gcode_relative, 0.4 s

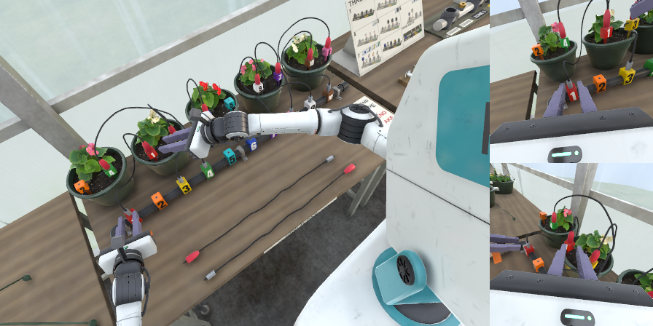R 715 91 200, 69 59 -42, 65 -76 3, 26. L 645 307 95, 89 -20 -41, -24 -97 -6, 30. Base. Camera 133 165 813, 49 -28 -83, -63 -77 -12

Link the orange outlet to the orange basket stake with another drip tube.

T1 G91 G1 X-49.7 Y-62.8 Z-5.6 A-11.6 B6.4 C4.3 S26.0
T2 G91 G1 X-30.2 Y-11.0 Z11.4 A10.3 B9.4 C-8.6 S30.3
